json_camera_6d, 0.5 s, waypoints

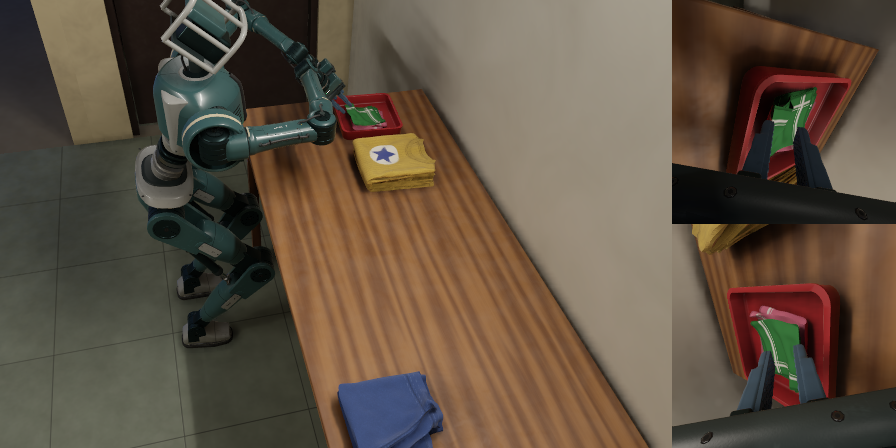R 32 -403 2214, 62 45 64, -72 64 25, 22. L 4 -467 2296, 65 54 53, 74 -61 -29, 22. Base. Camera 1384, 5 -70 -71
{"right": {"position": [0.032, -0.403, 2.214], "rotation": [0.304, 0.618, -0.725, -0.724, 0.645, 0.246], "gripper": 0.022}, "left": {"position": [0.004, -0.467, 2.296], "rotation": [-0.164, -0.584, 0.795, 0.739, -0.607, -0.293], "gripper": 0.022}, "base": [0.000, 0.000, 0.000]}

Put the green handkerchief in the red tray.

{"right": {"position": [0.011, -0.410, 2.182], "rotation": [0.381, 0.582, -0.719, -0.754, 0.645, 0.123], "gripper": 0.038}, "left": {"position": [-0.019, -0.492, 2.281], "rotation": [-0.103, -0.701, 0.706, 0.825, -0.456, -0.332], "gripper": 0.038}, "base": [0.000, 0.000, 0.000]}
